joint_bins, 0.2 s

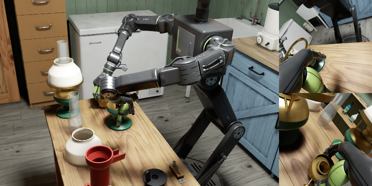R joints 71 64 -104 110 -137 33 -136, 452 -236 71, -1 2 -100, 89 46 0, 66, tips 15 5 125, 24 86 125, 7 86 125, -10 41 57, -21 41 52. L joints 96 34 -113 67 -42 88 65, 481 197 198, 0 0 -100, 76 65 0, 96, tips 15 12 123, 24 -104 125, 7 -106 126, -10 -40 66, -21 -39 60. Torso joints 457. Base. Camera 879 1259 939, -35 -81 -48, -92 38 4

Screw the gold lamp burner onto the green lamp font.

141 134 130 139 145 138 118 136 128 128 128 128 128 128 128 128 128 128 128 128 128 128 128 128 128 128 128 128 128 128 255 128 128 128 128 128 128 128 128 128 128 128 128 128 128 128 128 128 128 128
